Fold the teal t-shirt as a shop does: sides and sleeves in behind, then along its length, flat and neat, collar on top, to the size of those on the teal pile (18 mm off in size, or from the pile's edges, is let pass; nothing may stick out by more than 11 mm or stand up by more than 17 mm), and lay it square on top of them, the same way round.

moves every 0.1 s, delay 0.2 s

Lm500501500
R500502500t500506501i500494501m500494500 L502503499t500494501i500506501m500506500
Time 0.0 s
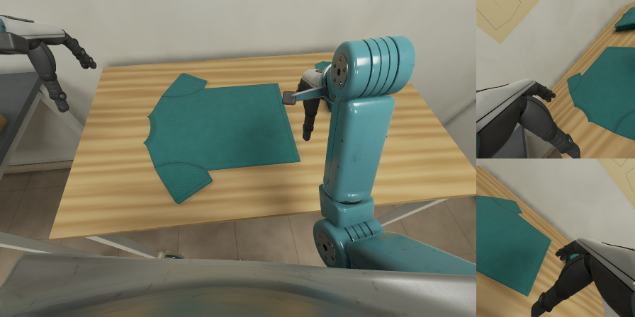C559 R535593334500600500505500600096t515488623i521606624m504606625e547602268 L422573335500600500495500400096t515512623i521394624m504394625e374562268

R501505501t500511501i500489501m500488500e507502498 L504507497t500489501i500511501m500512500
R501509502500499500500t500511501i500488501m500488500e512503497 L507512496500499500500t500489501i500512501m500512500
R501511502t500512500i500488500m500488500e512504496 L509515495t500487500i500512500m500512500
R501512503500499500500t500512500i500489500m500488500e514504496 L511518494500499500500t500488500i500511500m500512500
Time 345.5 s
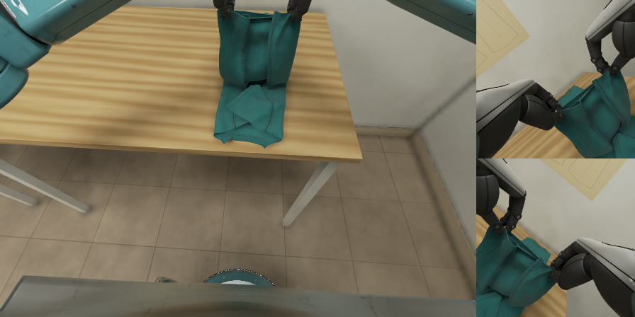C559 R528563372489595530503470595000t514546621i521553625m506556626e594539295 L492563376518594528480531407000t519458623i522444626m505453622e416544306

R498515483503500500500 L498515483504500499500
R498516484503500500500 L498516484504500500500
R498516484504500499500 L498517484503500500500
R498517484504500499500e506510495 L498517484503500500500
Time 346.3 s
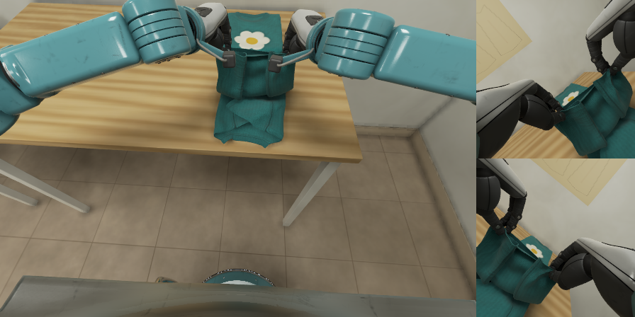C559 R526576358490590542502458591000t514546621i521553625m506556626e600548291 L491576362518590538481542411000t519458623i522444626m505454622e407555301

R498517485504500499500 L498518485504500500500
R498517485504500500500 L498517485504500500500e494511493
R499518485504500500500 L498517485504500499500i497529485
R499518485504500499500 L498517485504500499500
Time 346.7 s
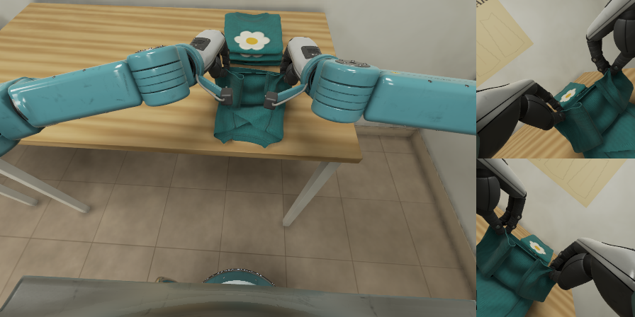C559 R525584351491588547501453588000t514546621i521553625m506556626e601554289 L490584356519588544481547414000t519458623i522444626m504455621e404562297

R498517486504500499500e499511496 L499517486504500500500
R498516487504500500500e499510496 L499517487504500500500
R498516488504500500500 L499516488504500500500
R499516488504500499500 L498516488503500500500
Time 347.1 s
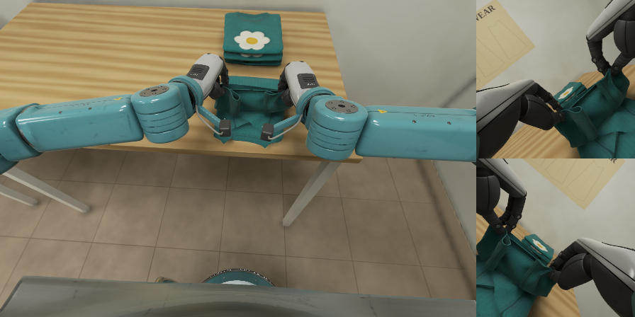C559 R525591345492585552501448585000t514546621i521553625m506556626e601560287 L489591349520585549482553417000t519458623i521444626m504455621e402567294

R499515489504500499500 L498516489503500500500
R498515490504500500500 L498515490504500499500
R499514490504500500500 L499514490504500499500
R499513491503500499500 L499513491504500500500
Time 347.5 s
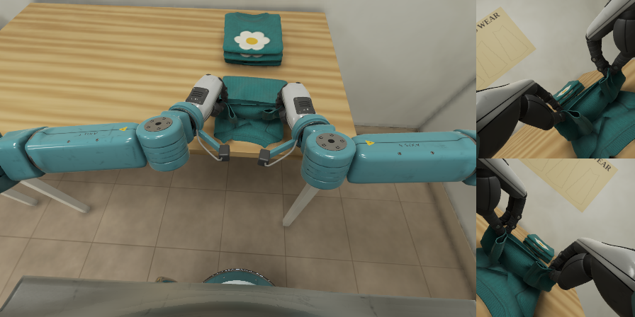C559 R524597341492582556501443582000t514546621i521553625m506556626e601565285 L489597345520582553482556419000t519458623i521444626m504455621e401573290

R499513492503500499500 L499512492503500500500e499507495
R499512493503500500500e497507498 L499512493503500500500e499506495
R499511494503500500500 L500511494503500499500e499506494
R499509494503500500500 L500510494503500499500
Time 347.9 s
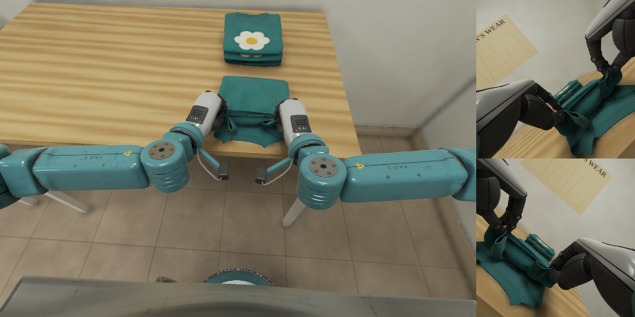C559 R524603336493579561500439579000t514546621i521553625m506556626e600570283 L488603341521579558482562423000t519458623i521444626m504455621e400577286

R499509494502500500500 L499509494
R500508495502500500500 L499508496502500500500
R500507497502500500500 L500506497502500500500
R500504498 L500504498
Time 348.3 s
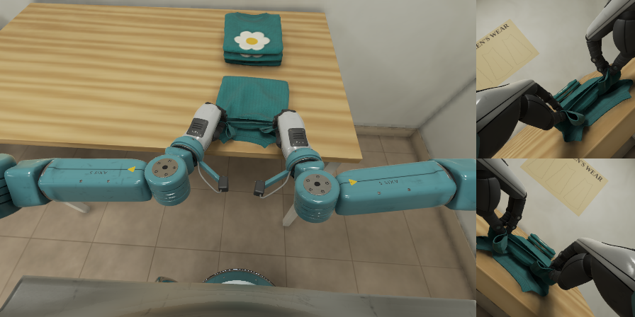C559 R523608334493576564500435576000t514546621i521553625m506556626e599573282 L488608338521576561483565426000t519458623i521444626m504455621e400580284

L500502499
hold
hold
hold
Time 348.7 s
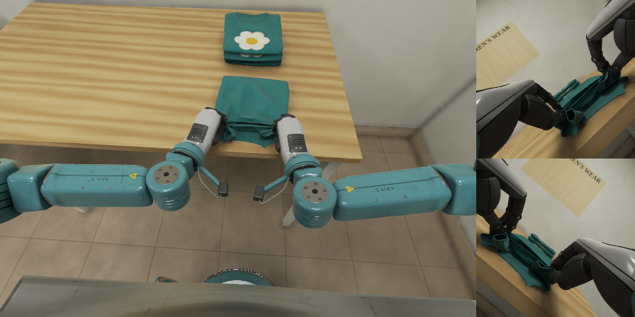C559 R523609333493575566500434575000t514546621i521553625m506556626e599575281 L488609337521575563483566427000t519458623i521444626m504455621e400581282

R500502501 L500502501
R500504502 L500503502
R500504502 L500504502
R500503502t506528484i498476487 L500503502t502464479
R500502502t504521490i498482491m499489494 L501502502t501473486i498522489m501500499
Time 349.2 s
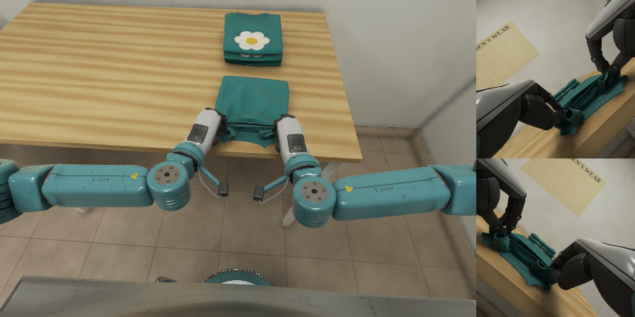C559 R523610333493575566500434575000t514546621i521553625m506556626e598575281 L488610338521575563483566427000t519458623i521444626m504455621e400581282

R500500502t502504499i499495498m499497498 L501500503t498490496i499510496m500494502
R500498502t501488503i499507500m499505499 L500498503t497508501i500496499m499484504
R500497502t501489503i499505500m500502499 L500497502t496505501i500500499m500489504
R500497501t502482503i499510500m500507500 L500497500t496512501i500494499m501487502
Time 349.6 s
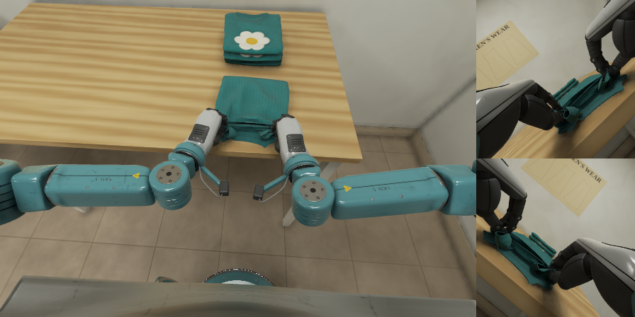C559 R523611334493575566500434575000t514546621i522553625m504556626e598575281 L488611339521575562483566427000t519458623i521444626m504453622e401581282

R500498499t501492502i500505501m500503501 L500497498t498506501i500497501m501497501
R500498496t500492500i500508500m500507500 L500498496t500508500i500492500m500493500
R499498494t500499500i500502500m500502500 L500498494t501502500i500497500m500499500
R499498491t500494500i500506500m500507500 L499498492t501506500i500493500m500493500
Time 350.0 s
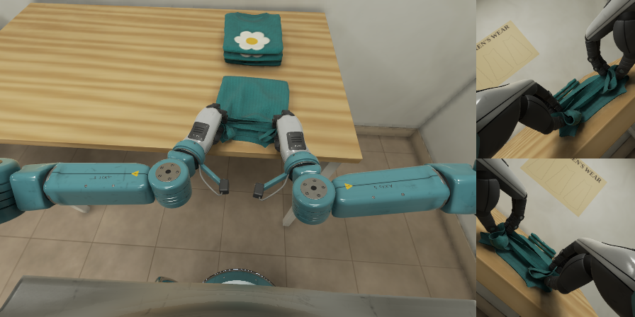C559 R523610335493575566500434575016t515531625i521562625m504562625e598575281 L488610339521575563483566427013t514467624i521440625m504439625e401581283

R498498489t500499500i500501500m500502500e498501501 L499498489t500501500i500498500m500499500
R498498487t500493500i500506500m500507500 L499498487t500507500i500494500m500493500
R498497487t500499500i500501500m500501500 L498497487t500502500i500499500m500499500e497500498
R498496487t500493500i500507500m500506500 L498496487t500507500i500493500m500493500e497499499
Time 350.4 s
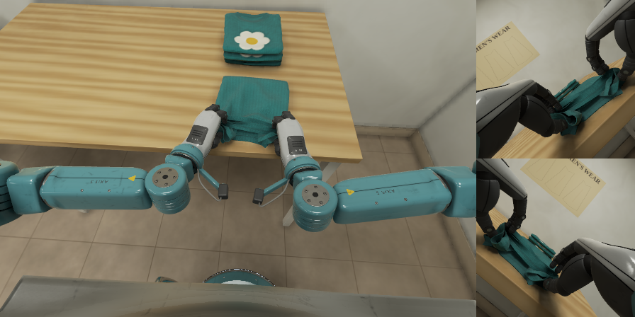C559 R523609331493575566500434575026t515527625i521567625m504567625e598575281 L488609335521575563483566427023t515472624i521434625m504434625e400582282

R498494488t500498500i500502500m500501500 L499494488t500502500i500498500m500499500
R498492490t500493500i500507500m500507500 L499492490t500507500i500493500m500493500
R499489492t500499500i500501500m500502500 L499490492t500502500i500499500m500499500
R499487494t500495500i500505500m500505500 L500487494t500506500i500494500m500494500
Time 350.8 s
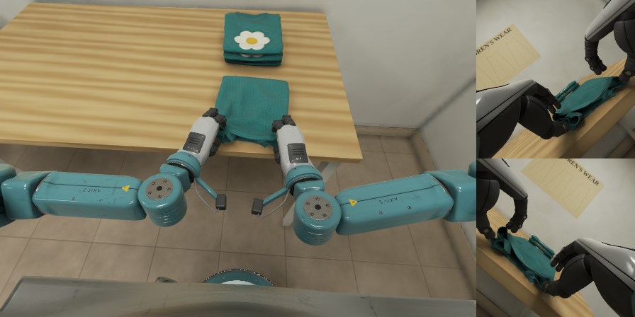C559 R522607325493575566500434575035t515522625i521572625m504572625e598576280 L487607330521575563483566427032t515477624i521429625m504429625e399582281

R499486496m500503500 L500486496m500496500
R499487497e498495505 L500487497t500504500
R500489498 L500489497
R500493499 L500493498
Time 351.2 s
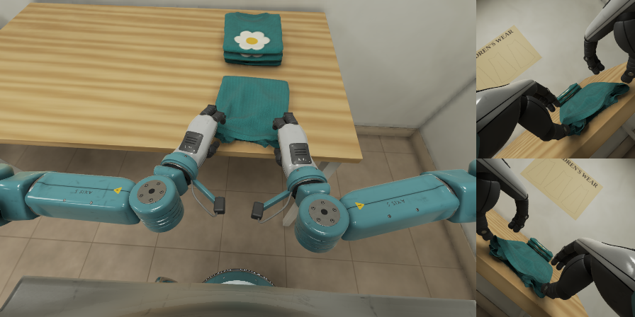C559 R521601322493575566500434575043t515518625i521576625m504576625e598576281 L487601327521575563483566427042t515481624i521424625m504425625e398581281

hold
hold
hold
R499502500 L500502501
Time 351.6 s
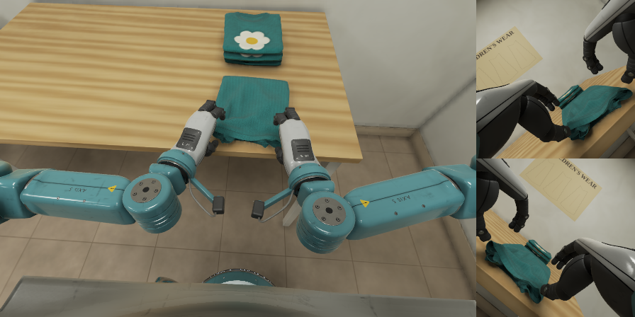C559 R521598322493575566500434575046t515517625i521577625m504577625e597574282 L487598326521575562483566427045t515483624i521423625m504423625e398581281

R498504500 L500504501
R498506501 L500506501
R498507502499500499500 L499507502
R497507502 L500508502499501500500
R496507503499500500500 L500509503e499497501
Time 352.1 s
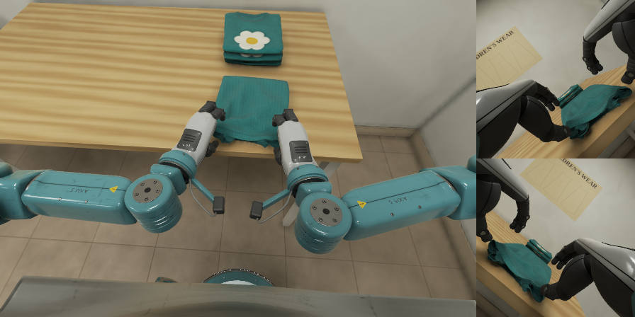C559 R521600322493575566500434575046t515517625i521577625m504577625e597575282 L487600326521575563483566427045t515483624i521423625m504423625e398581281

R497509504 L500509504499500500500
R497509504499500500500 L500508505498500500500
R497509504 L500508506
R497508505499500501500 L500508506499500500500
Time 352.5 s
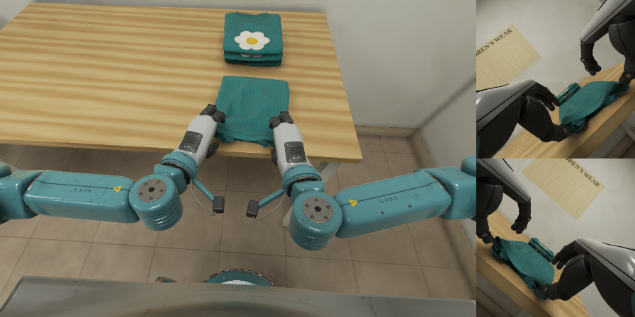C559 R519603323494576565500435576046t515517625i521577625m504577625e595577282 L487604328522576562482565426045t515483624i521423625m504423625e398581281

R498508506 L500508506
R499507507499500500500 L500507507
R499507508e498497504 L500506509
R499506509 L501505509
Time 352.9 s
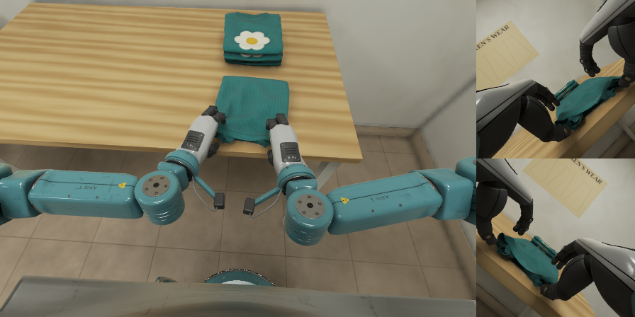C559 R518607325493577564500436577046t515517625i521577625m504577625e594578281 L487607330522577560482564425045t515483624i521423625m504423625e398581281

R500504509 L501503509
R500502508 L501501508
R500501507 L500500508
R500500507 L500500507
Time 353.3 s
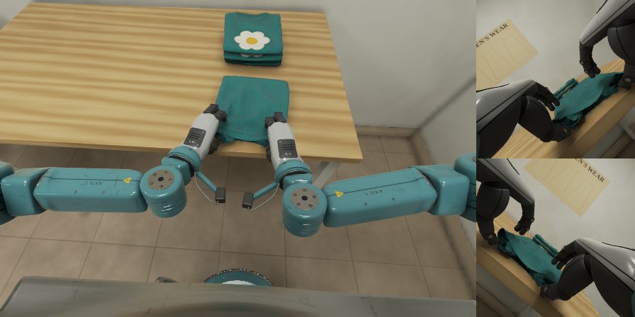C559 R518609329493577563500437577046t515517625i521577625m504577625e594577282 L487609334522577560482564425045t515483624i521423625m504423625e399581281

R500500506 L500499506
R501500504 L500499504
R501500502 L500500502
R500500501
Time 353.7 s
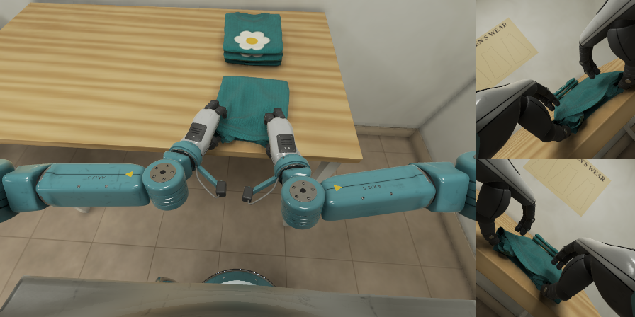C559 R518610332493577563500437577046t515517625i521577625m504577625e594576283 L487609337522577560482564425045t515483624i521423625m504423625e399580282

hold
hold
R500500501 L500500501
R501499503 L500500502
R501499504 L500500504499500500500
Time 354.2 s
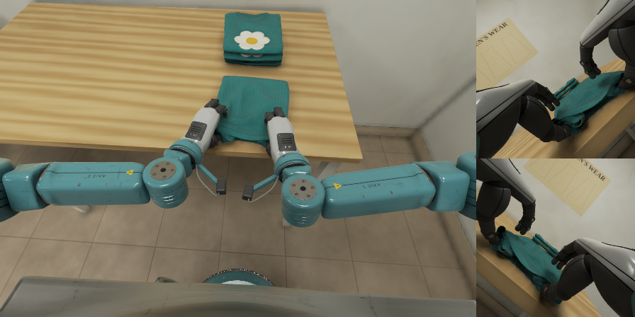C559 R518610333493577563500437577046t515517625i521577625m504577625e594576283 L487609338522577560482564425045t515483624i521423625m504423625e399580282

R501499505 L501500504
R501499505 L501499504
R502499505 L501499505e501496504
R502498505 L500498505
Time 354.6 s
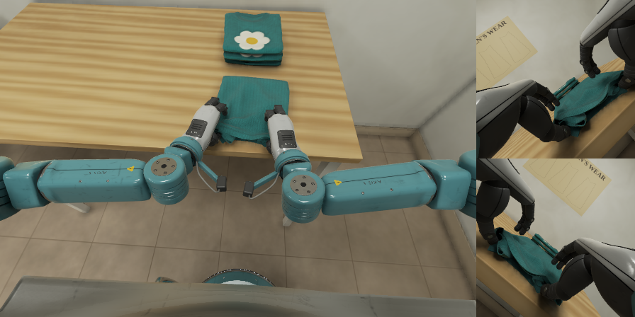C559 R518609335493577563500437577046t515517625i521577625m504577625e594576283 L487609339522577559482563424045t515483624i521423625m504423625e400580283

R503498505 L501498505
R503498505 L501499504
R504498504 L501498503
R503498503 L500498503
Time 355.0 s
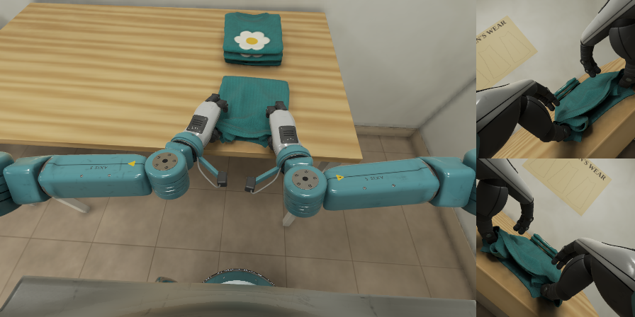C559 R519609337493577563500437577046t515517625i521577625m504577625e595575283 L488608341522577560482563425045t515483624i521423625m504423625e400579284

R502498502
L500499501
hold
hold
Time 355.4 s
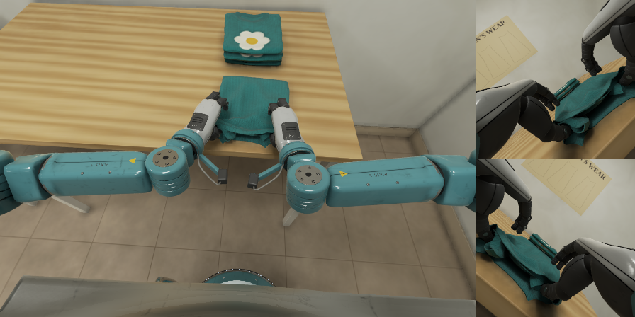C559 R521608338493577563500437577046t515517625i521577625m504577625e596574283 L488608342522577559482563424046t515483624i521423625m504423625e400578285

hold
R501500500t500503500i500499500m500499500 L500501500t500497500i500501500m500501500
R502501499t501511498i500494499m500497499 L500501499t501490498i500505499m500503499
R502501499t500505500i500495500m500495500 L501501499t500496500i500505500m500505500
R502502499t501510498i500494499m500496499 L501501499t501490498i500506499m500504499
R503502499t500499501i500500501m500499501 L500502499t500501501i500500501m500501501
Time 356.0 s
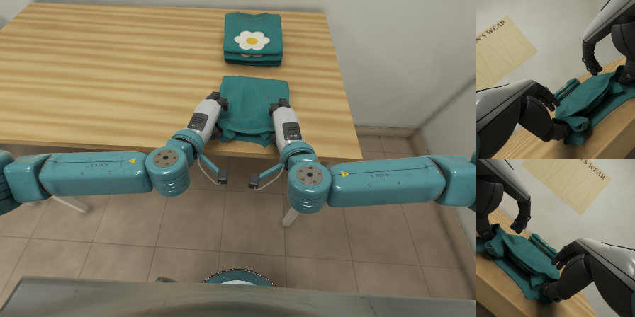C559 R521608338493577563500437577042t515519624i521576625m504576625e597574283 L488608342522577559482563424042t515481624i521424625m504424625e400579285

R503501499t500502500i500496500m500496500 L500502498t500498500i500504500m500505500
R501501498t499501501e501497501 L500502498t499499501
R500502498t499503500i500495500m500495500 L500502498i500505500m500505500
R500502498t500503500i500496500m500495500 L500502498t500497500i500504500m500505500
